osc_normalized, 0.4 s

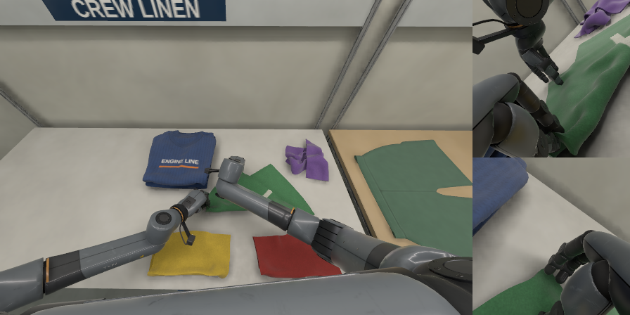R 569 -32 851, 2 0 -100, 96 -29 2, 52, tips 15 12 124, 27 81 126, 6 80 126, -16 83 122. L 424 91 859, 26 -19 -95, -77 54 -32, 0, tips 12 -40 123, 24 -51 125, 6 -56 127, -13 -47 121. Base. Head -5 52. Camera 125 -7 1537, 61 -5 -79, -9 -100 0

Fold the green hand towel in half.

[0.000, -0.002, 0.086, -0.009, -0.007, 0.021, -0.31, 0.006, -0.001, -0.001, 0.001, 0.007, 0.000, 0.000, 0.016, -0.002, -0.006, 0.011, -0.002, 0.041, -0.047, -0.038, 0.000, 0.000, 0.000, 1.00, 0.000, 0.000, 0.000, 0.000, 0.000, 0.000, 0.000, 0.000, 0.000, 0.000, 0.000, 0.000, 0.000, 0.000, 0.000, 0.000, 0.000]
